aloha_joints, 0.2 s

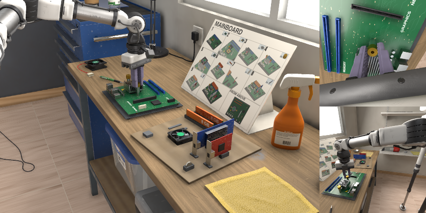R joints -68 102 105 87 -103 -76 -130, 752 250 869, 0 0 -100, -91 -41 0, 18. Torso joints 627. Base. Camera 284 -861 1363, 40 80 -44, 89 -45 -1
[-1.183, 1.781, 1.836, 1.522, -1.801, -1.323, -2.270, 0.17, 0.627, 0.000, 0.000, 0.000]

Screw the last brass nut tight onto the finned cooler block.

[-1.187, 1.769, 1.822, 1.522, -1.787, -1.335, -2.125, 0.13, 0.627, 0.000, 0.000, 0.000]
